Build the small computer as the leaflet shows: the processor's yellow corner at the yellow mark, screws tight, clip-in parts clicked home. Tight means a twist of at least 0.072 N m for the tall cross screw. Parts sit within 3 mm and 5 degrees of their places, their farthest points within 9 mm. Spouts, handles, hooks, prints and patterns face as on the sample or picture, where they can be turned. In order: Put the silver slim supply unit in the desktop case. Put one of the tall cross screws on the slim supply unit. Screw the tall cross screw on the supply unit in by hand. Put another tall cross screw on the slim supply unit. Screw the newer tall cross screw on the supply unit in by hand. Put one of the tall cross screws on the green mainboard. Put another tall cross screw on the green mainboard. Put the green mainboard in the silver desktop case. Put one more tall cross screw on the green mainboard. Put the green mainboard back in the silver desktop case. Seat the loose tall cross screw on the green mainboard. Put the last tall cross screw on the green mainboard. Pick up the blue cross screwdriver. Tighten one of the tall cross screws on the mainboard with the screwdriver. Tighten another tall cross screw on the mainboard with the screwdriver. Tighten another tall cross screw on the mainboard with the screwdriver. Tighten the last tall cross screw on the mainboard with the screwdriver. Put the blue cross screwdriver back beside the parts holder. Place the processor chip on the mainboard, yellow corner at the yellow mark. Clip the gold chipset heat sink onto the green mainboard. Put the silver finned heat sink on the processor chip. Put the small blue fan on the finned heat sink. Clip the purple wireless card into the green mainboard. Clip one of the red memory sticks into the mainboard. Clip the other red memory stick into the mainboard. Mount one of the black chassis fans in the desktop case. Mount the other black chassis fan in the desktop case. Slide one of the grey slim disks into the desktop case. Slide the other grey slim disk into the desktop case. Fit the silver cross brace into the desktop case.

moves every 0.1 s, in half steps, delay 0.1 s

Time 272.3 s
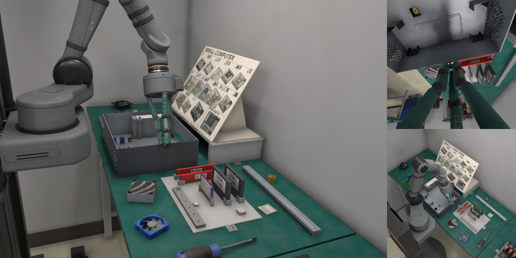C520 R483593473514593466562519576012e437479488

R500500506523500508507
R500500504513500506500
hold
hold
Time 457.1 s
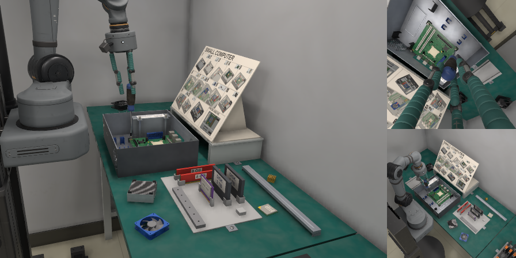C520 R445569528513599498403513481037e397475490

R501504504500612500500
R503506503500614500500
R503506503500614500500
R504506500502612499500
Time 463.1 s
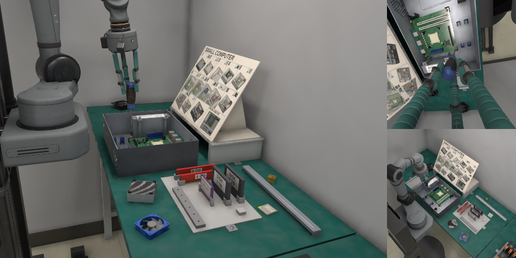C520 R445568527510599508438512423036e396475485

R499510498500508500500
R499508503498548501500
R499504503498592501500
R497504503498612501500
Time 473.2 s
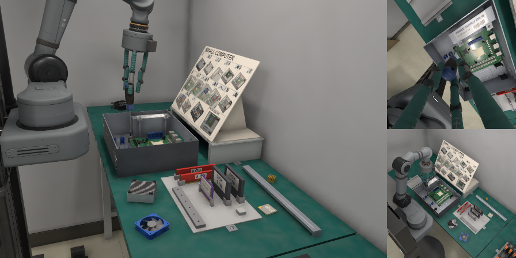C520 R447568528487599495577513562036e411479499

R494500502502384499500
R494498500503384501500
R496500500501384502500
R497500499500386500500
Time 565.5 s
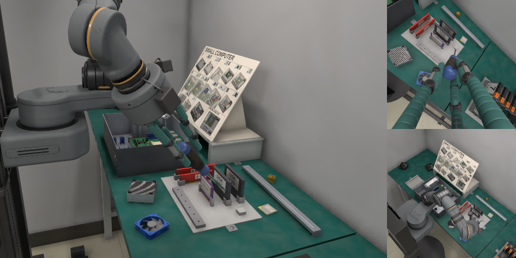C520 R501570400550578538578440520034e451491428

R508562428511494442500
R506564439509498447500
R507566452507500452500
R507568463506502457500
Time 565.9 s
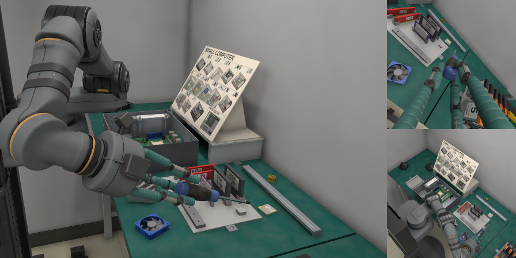C520 R502584385575548546546413516034e445512401

R507574469507502463500e483622431
R505580474507502469500e487622445
R503582486504502479500
R503576492503502486500
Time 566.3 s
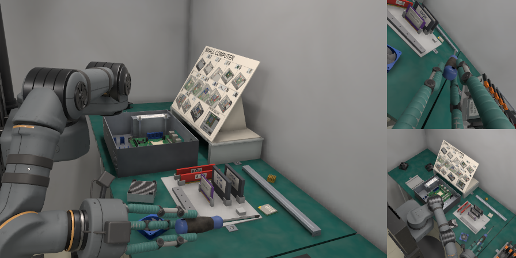C520 R503600378585524547522403510034e442537385

R504566499
R501554502
R501538502
R500524500
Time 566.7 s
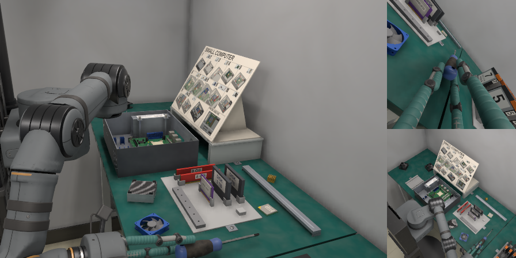C520 R503613378586520547517402509034e441552380

hold
R500502500
hold
hold
R500500500500500500516
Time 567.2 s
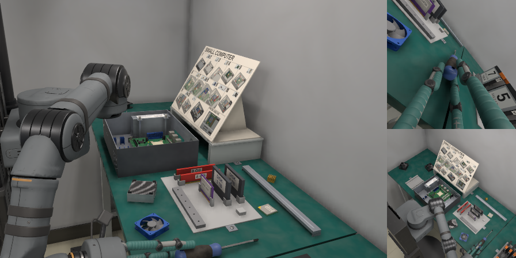C520 R503615378586520547518402510034e441555380

R500498500
hold
R500496500
hold
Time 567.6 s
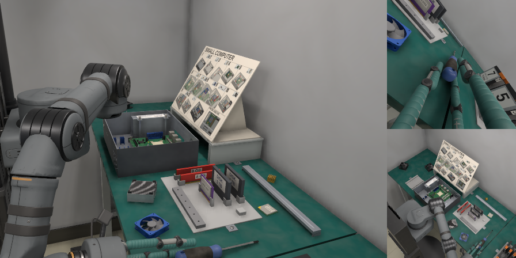C520 R504615378586520547518402510046e441554380

R500498500499500498500
R500498500
hold
hold
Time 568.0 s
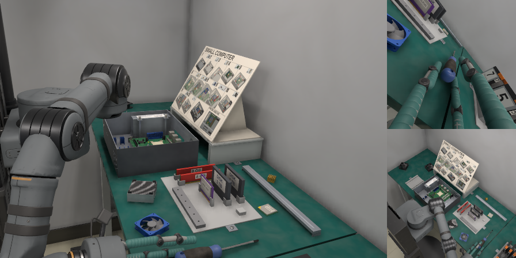C520 R503614378586520547517402510050e441554380

hold
R500484500
R500466500
R500458500
R500460500501500502500
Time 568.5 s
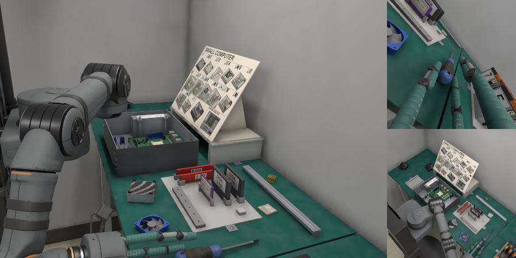C520 R504611378586520547517402510050e441551380

R501470502497500510500
R503482503494500522500
R507490508489502537500
R513494512485504549500
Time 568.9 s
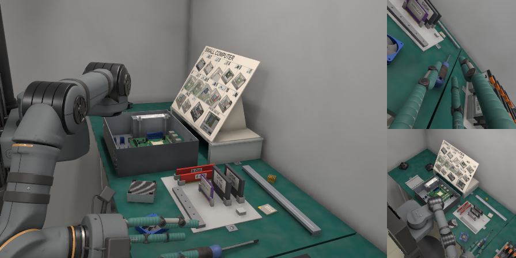C520 R504604378584528546525404512050e442541384

R519496520483506559500
R524500527480508568500
R530504531477512572500
R532508532477516572506e573424611
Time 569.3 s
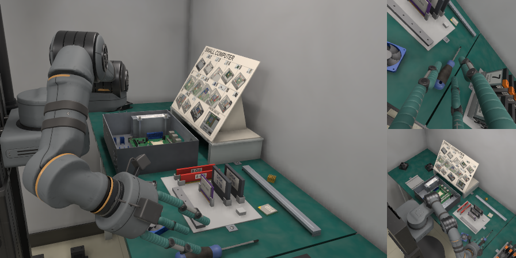C520 R507604382566566537563425522050e451519401

R536510537476520570500e579448604
R543510543476524568500
R551508551476528564500
R558510559474534560500
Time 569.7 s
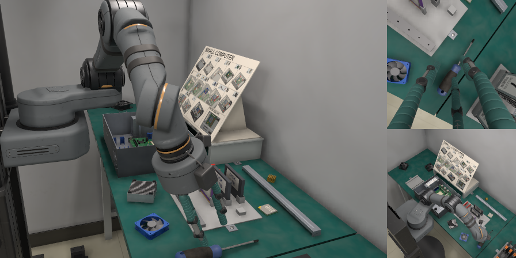C520 R515605390528595515593470520056e468507422

R571510570476540553500
R582512581476546542500
R587514588480550530500
R588512590484550515500e582566553
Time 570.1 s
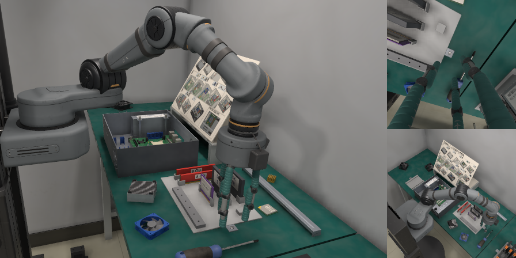C520 R529607405491600495599508494056e490511438

R583510583489546504500e563562544
R576510577491538499500e555550534
R560508558495530498500e539536521
R542506539499520496500e524526512
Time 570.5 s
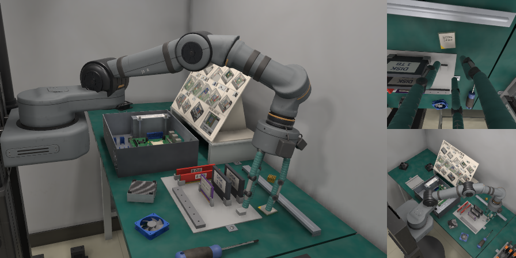C520 R547609423481598489591513461056e506524447

R520502518499510496500
hold
hold
R500500500502500499500
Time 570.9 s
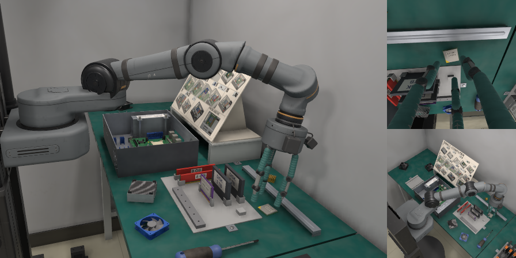C520 R553609428482598489587511452056e510527449

hold
R500502500
R503516497
R504532494500502500500
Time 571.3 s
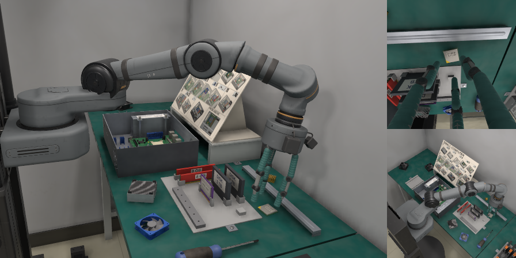C520 R553610428482598490587511452056e510527449

R504534494
R501524497
R500510500
hold
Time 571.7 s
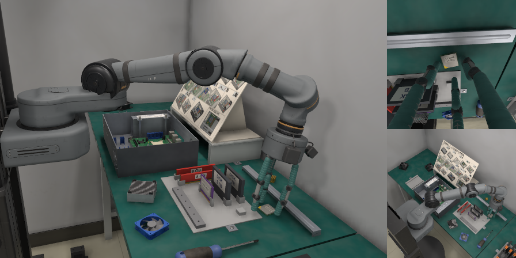C520 R553616427482598490587511451056e511531448

hold
R500500500500500500483
hold
hold
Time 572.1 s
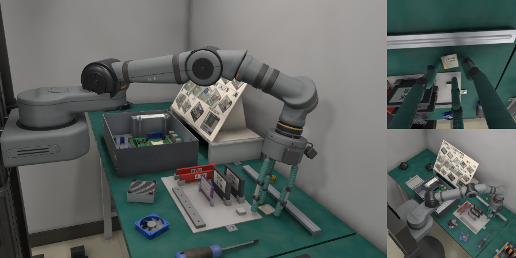C520 R553616427482598490587511451053e511532448

hold
hold
hold
hold
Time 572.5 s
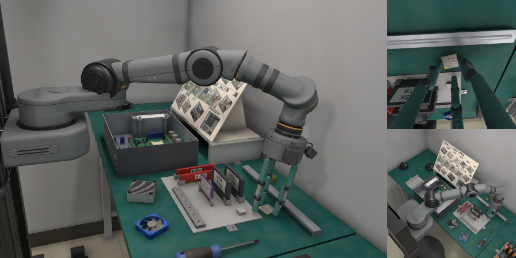C520 R553616427482598490587511451047e511531448

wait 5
R500486500
R500470500
R497454503
R492444507500502500500
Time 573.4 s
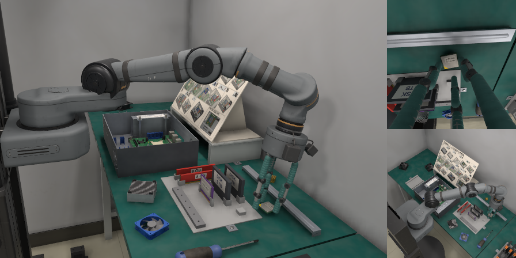C520 R553613427482598490587511451047e510530448

R485440517
R477442524
R466446538501502502500
R455448548501504502500
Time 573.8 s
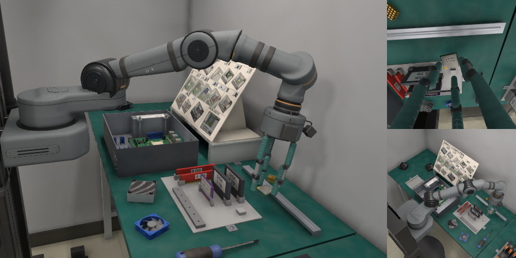C520 R550601430483598490586510450047e506520451

R445456561498504501500
R437464568499504503500
R429472580499504503500
R421478588501504502500
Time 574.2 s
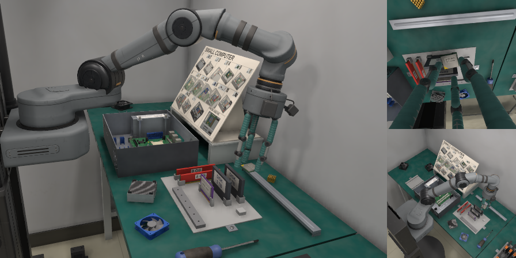C520 R539591442483598490585510448047e495508462

R413484595499504503500
R408488599499504503500
R408492599499504503500
R409494601501504502500e417472561
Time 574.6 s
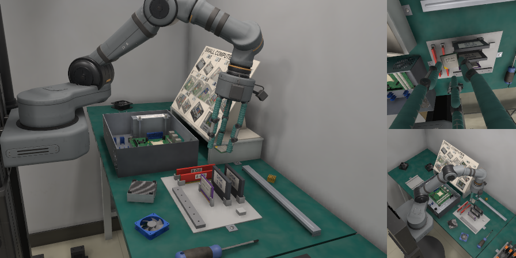C520 R521588462483598490584509446047e478498476

R407494602501504504500e422480557
R407494602501504504500
R410496599501504502500
R415500595501504502500
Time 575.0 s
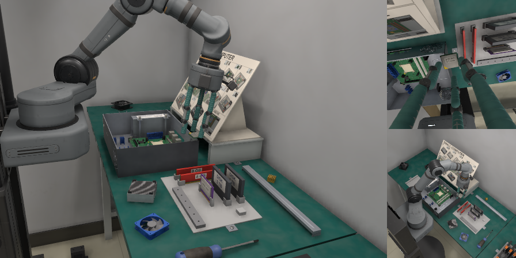C520 R501586483482598491582510443047e460492488

R421504588499504503500
R427512581501504502500
R435520574501504502500
R439526568
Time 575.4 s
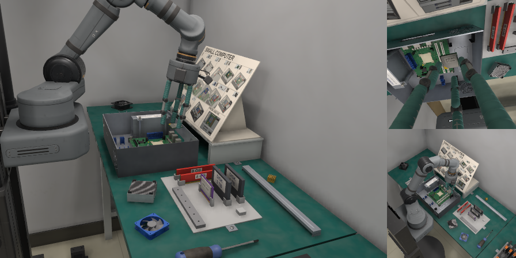C520 R484587502482598491580510441047e447489497

R448534558500502500500
R458542547500502500500
R469550534
R478554526502502499500
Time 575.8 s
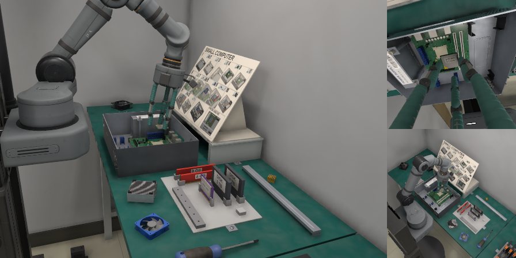C520 R472595514481598491579510440047e441490503

R487552516502504499500
R492544507
R499526503
R500508500
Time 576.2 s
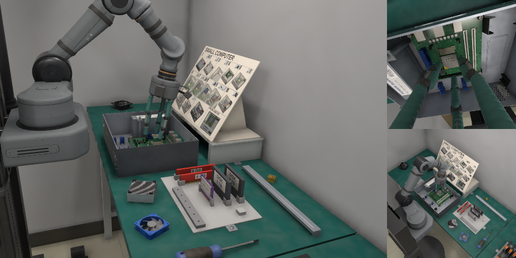C520 R469605518481598492578510438047e443495506

R500500500
hold
hold
R501500504
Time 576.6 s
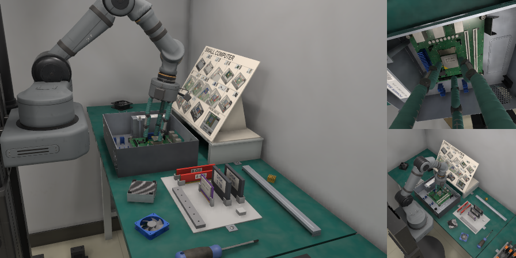C520 R469607518481598492578510438047e443495507

R500504506502498499500
R500512504
R501518502
R500520500
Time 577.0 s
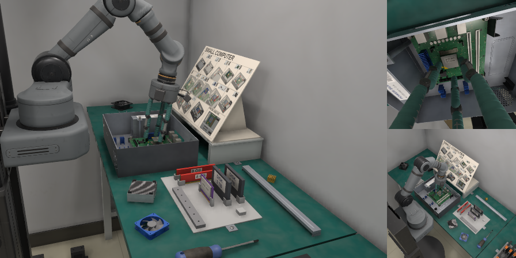C520 R469608519481598493579510439047e443496507

R500518500
R500514500
R500510500
hold
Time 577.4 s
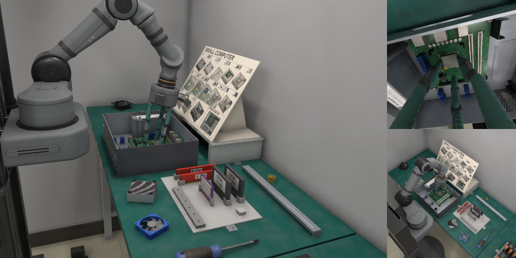C520 R469612519481598493579510439047e445498508

hold
R500504500500500500510
R500504500500500500507
hold
hold
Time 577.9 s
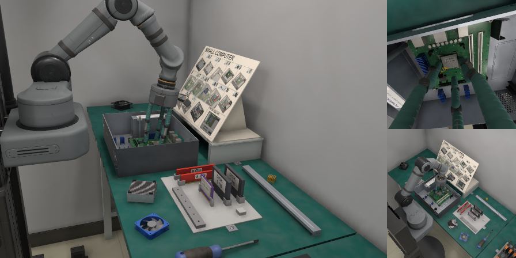C520 R469612519482598493579510439051e445498508

hold
hold
R500482500
R500464500500500500482e480488493
R501452497500498500500e474480489
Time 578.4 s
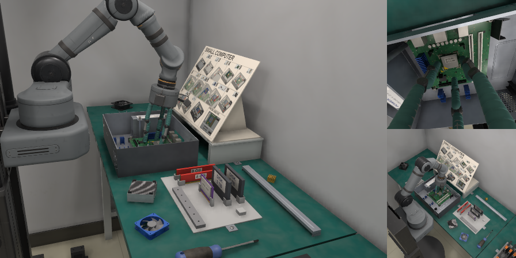C520 R469611519482598493579510439054e445498508

R506446493500494500500
R517444484502486499500
R529444475503476497500
R540450460502466495500
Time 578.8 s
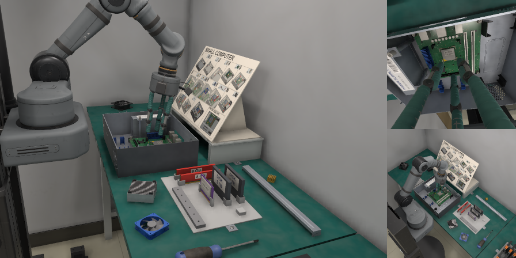C520 R471600517483598493582510443036e440493505

R553456449502458495500
R564466440504452494500
R576472431504444494500
R585478421501434493500
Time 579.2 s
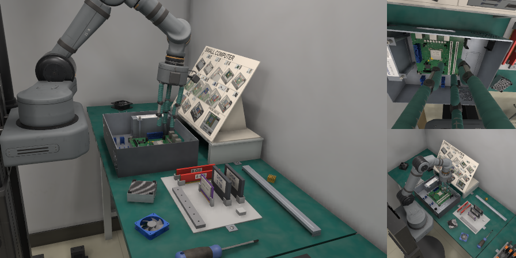C520 R482590507489599491595508470036e441488500

R595482414501428491500
R603484418498426490500
R606486425496426491500
R612486436492426490500
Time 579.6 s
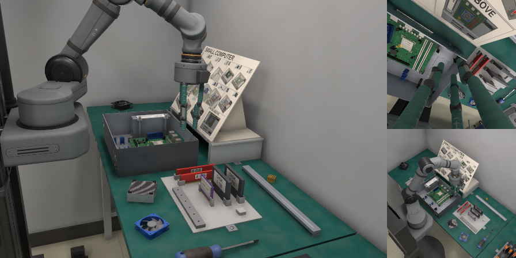C520 R502586490499599490598503520036e449488493

R619486441492426490500
R624486448490424491500
R627486451488424492500
R628486459484424493500e571532478
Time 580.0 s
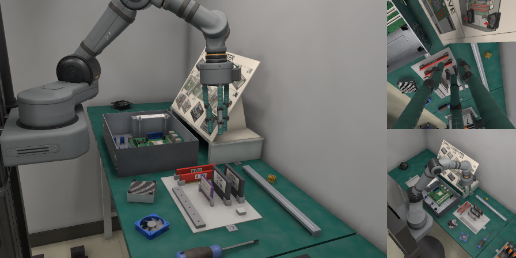C520 R527583478511599487573501568036e463491487

R628488466484426491500e571536478
R620492471484432491500
R608500474484438493500
R588514482485450495500
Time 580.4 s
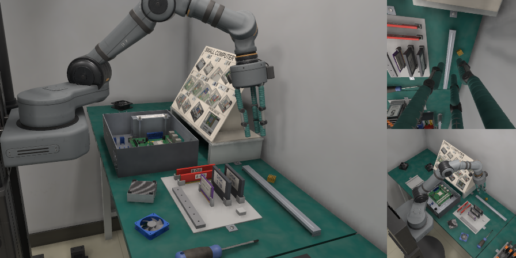C520 R553580470522596485528508596036e479498482

R565530489489464494500
R537548496493478494500
R515564500497488497500
R503582503499494498500
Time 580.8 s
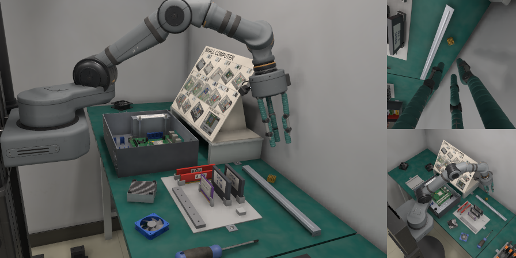C520 R568586466529594484501516599036e489504479

R499592503
R498578501499498498500
R498554501
R499526503
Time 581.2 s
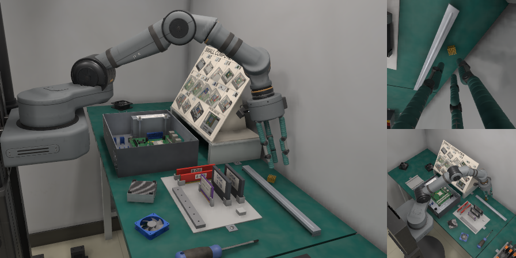C520 R568604466530594484498517598036e492512479

R498508501
hold
hold
R503510507
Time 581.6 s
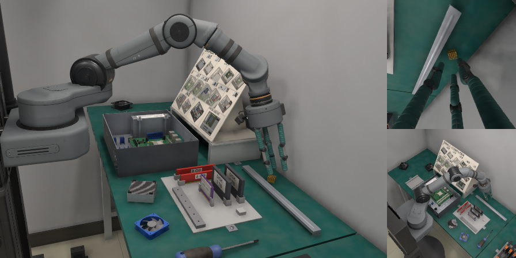C520 R568607466530594484498517598036e492513479

R503520514
R503528512
R500528506
R500524500
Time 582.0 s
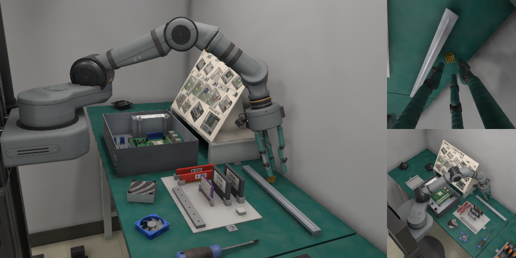C520 R569611468530594484497517598036e494516480

R500516500
R500508500
R500502500
hold
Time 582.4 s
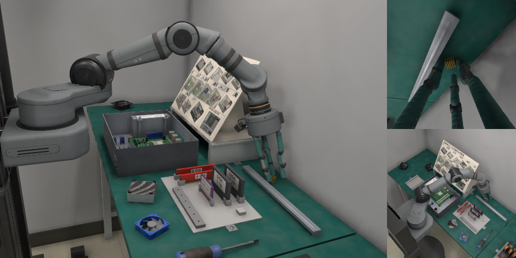C520 R569615469530594484498517598036e494518481

R500500500500500500483
R500500500
hold
hold
hold
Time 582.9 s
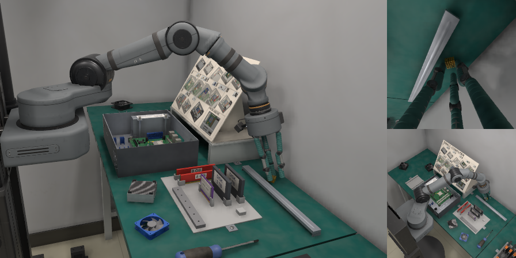C520 R569615469530594484498517598027e494518481

hold
R500500500500500500492
hold
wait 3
R500482500
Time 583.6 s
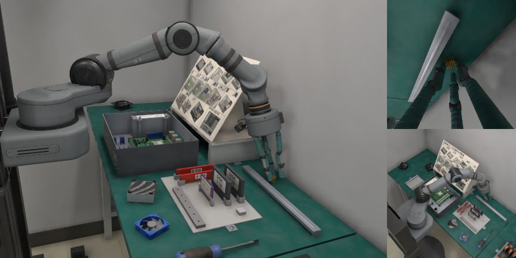C520 R569615469530594484498517598026e494518481

R499464498502502499500
R490452491505512502500
R481452480508524503500
R467452461511538506500
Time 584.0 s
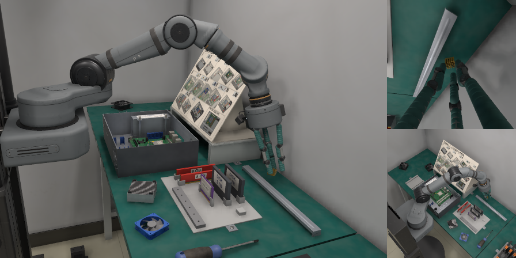C520 R567607467529594485503515599026e493514480

R454456450512548508500e481474475
R448460450511548506500e476474477
R446466461509544507500e474472483
R442466474507544508500e475474491
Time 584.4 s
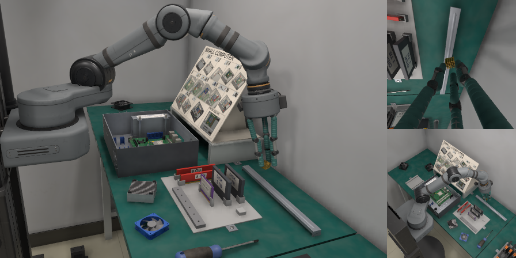C520 R558598457521597485535507593026e489508475

R436464480507546508500
R424458494507550508500
R415456504507554508500
R415456513504556509500
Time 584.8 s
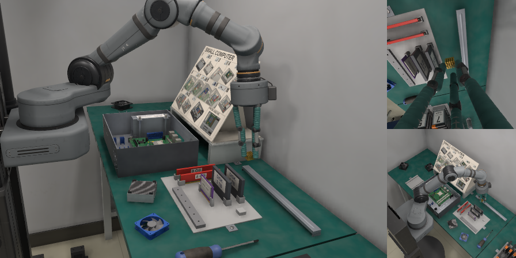C520 R543589454511598485565504576026e481501474

R419462519504554509500
R438470518502544510500
R458480513500530506500
R480492508500514504500
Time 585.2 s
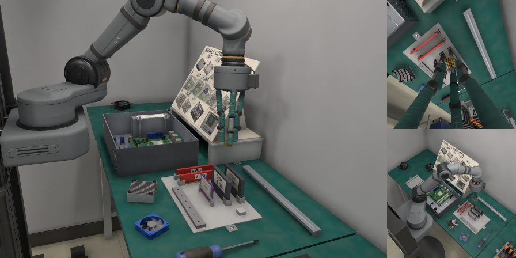C520 R528581458501599485587506549026e472494477

hold
R500500500
hold
hold
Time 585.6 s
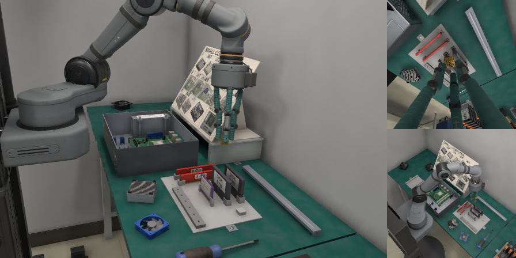C520 R527581458499599485589508546026e471493477

B500506500
B500516500
B500528500
B500539500
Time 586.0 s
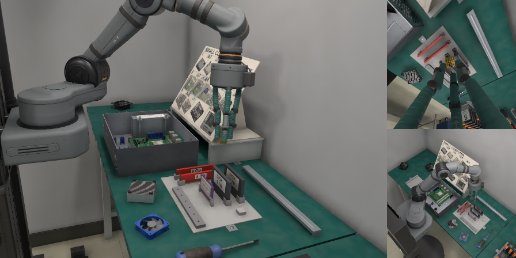C520 R525581461499599485589508546026e470493480

B500548500
B500556500
B500562500
B501565500
